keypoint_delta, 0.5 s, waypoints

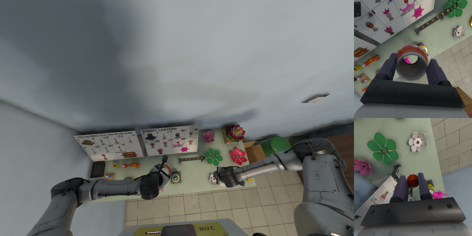R 258 820 -31, 0 100 0, -16 0 -99, 25. L -74 714 -7, 21 93 30, 81 0 -58, 69. Base. Camera 1058, 0 91 40, 100 0 0

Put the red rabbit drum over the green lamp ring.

R500500500500500495502500506 L570526461493499505506499496 B500500500
